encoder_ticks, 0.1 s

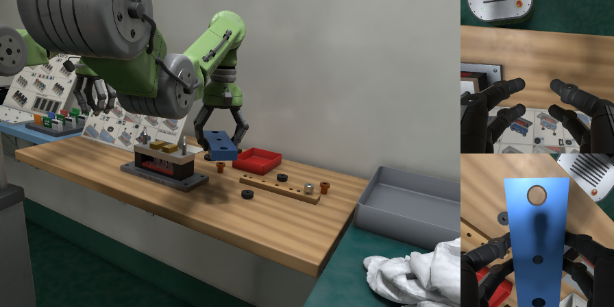R joints -2 -33 77 68 121 146 1, 429 -184 139, 0 0 -100, -53 85 0, 51, tips 19 -32 146, 18 34 146, -18 34 146, -18 -33 146. L joints 3 -25 82 56 60 -148 -40, 465 215 164, 0 0 -100, 13 99 0, 30, tips 18 23 146, 18 -23 147, -18 -23 146, -18 23 146. Torso joints 761. Base. Camera -333 -485 388, 89 32 -32, 36 -93 7
2021,1672,2925,2820,3423,3713,2064,51,19,-32,146,18,34,146,-18,34,146,-18,-33,146,2078,1759,2978,2690,2733,364,1590,30,18,23,146,18,-23,147,-18,-23,146,-18,23,146,761,0,0,2048

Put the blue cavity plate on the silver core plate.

1966,1688,2970,2772,3410,3736,1989,36,19,2,132,18,-15,123,-18,-15,123,-18,14,124,2076,1759,2977,2691,2730,365,1592,30,18,23,146,18,-23,146,-18,-22,146,-18,23,146,761,0,0,2048
